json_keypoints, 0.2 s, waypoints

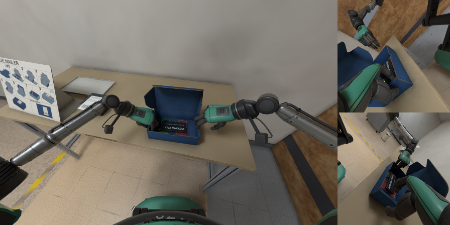R 409 -159 914, 22 8 -97, 15 98 11, 46, tips 15 17 124, 24 78 125, 6 79 125, -10 40 65, -21 39 59. L 447 93 851, 20 -13 -97, 16 98 -10, 3, tips 14 -35 123, 23 -52 125, 4 -53 125, -11 -43 56, -22 -42 51. Base. Head 0 42. Camera 127 0 1315, 67 1 -74, 1 -100 0
{"right": {"points": [382.3, -168.2, 1030.5, 403.9, -191.3, 910.1, 413.6, -126.4, 917.5], "thumb": [15.4, 17.5, 124.3], "index": [23.5, 78.2, 125.4], "middle": [6.2, 78.8, 125.0], "ring": [-9.8, 40.5, 65.2], "little": [-21.3, 39.3, 59.1]}, "left": {"points": [422.8, 109.1, 967.2, 448.9, 104.5, 849.6, 445.2, 81.8, 851.9], "thumb": [13.8, -34.7, 123.5], "index": [22.9, -52.3, 125.3], "middle": [3.6, -53.3, 125.1], "ring": [-10.5, -43.2, 55.7], "little": [-22.1, -42.2, 51.0]}, "base": [0.0, 0.0, 0.000], "head": [0.007, 0.729]}

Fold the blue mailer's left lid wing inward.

{"right": {"points": [381.6, -153.2, 1025.7, 403.6, -173.9, 905.5, 412.6, -113.5, 912.5], "thumb": [15.0, 20.9, 123.8], "index": [23.5, 75.4, 125.0], "middle": [6.2, 75.9, 124.5], "ring": [-9.8, 40.2, 65.9], "little": [-21.2, 39.1, 59.6]}, "left": {"points": [424.2, 109.5, 959.2, 449.5, 103.8, 841.6, 446.3, 84.2, 843.6], "thumb": [19.2, -68.7, 107.5], "index": [17.3, -26.4, 110.3], "middle": [4.8, -41.4, 119.0], "ring": [-10.2, -42.6, 55.8], "little": [-21.7, -42.2, 51.1]}, "base": [0.0, 0.1, 0.000], "head": [0.006, 0.729]}
